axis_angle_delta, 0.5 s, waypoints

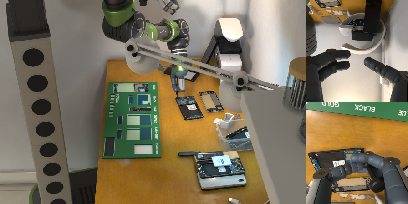R 389 -15 47, 1 3 -100, 6 100 3, 0, tips 0 4 125, 12 -2 128, -12 3 128. L 438 165 302, 71 -29 -64, 35 94 -4, 24, tips 0 21 130, 12 -20 130, -12 -20 130. Base. Camera -116 -1398 1054, 23 78 -58, 96 -28 0

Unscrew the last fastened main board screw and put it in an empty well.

right position: 1.1 0.7 0.0; rotation: 0.00 -0.01 1.00 76.9; thumb: 0.0 1.4 -1.3; index: 0.0 -1.4 -1.0; middle: 0.0 -1.2 -0.8
left position: 0.0 0.0 0.0; gripper: 2.4; thumb: 0.0 0.0 0.0; index: 0.0 0.0 0.0; middle: 0.0 0.0 0.0
base: 0.0 0.0 0.0
